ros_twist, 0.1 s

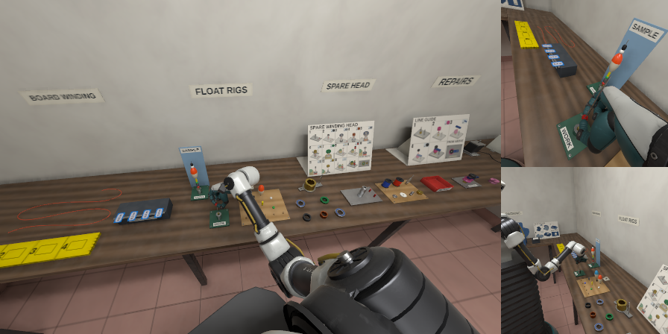R 509 -174 103, -11 36 -93, 96 28 0, 2, tips 17 34 106, 19 57 107, 6 44 66, -10 42 59, -22 41 54. Base. Head -34 40. Camera 71 -51 708, 62 -42 -66, -56 -83 1

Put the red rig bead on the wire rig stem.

twist: {linear: {x: 0.002, y: 0.002, z: -0.146}, angular: {x: 0.00, y: 0.00, z: 0.00}}
gripper: {position: 0.000}
thumb: {thumb_x: 0.000, thumb_y: 0.000, thumb_z: 0.000}
index: {index_x: 0.000, index_y: 0.000, index_z: 0.000}
middle: {middle_x: 0.000, middle_y: 0.000, middle_z: 0.000}
ring: {ring_x: 0.000, ring_y: 0.000, ring_z: 0.000}
little: {little_x: 0.000, little_y: 0.000, little_z: 0.000}
cmd_vel: {linear: {x: 0.000, y: 0.000}, angular: {z: 0.00}}
head: {pan: 0.00, tilt: 0.00}
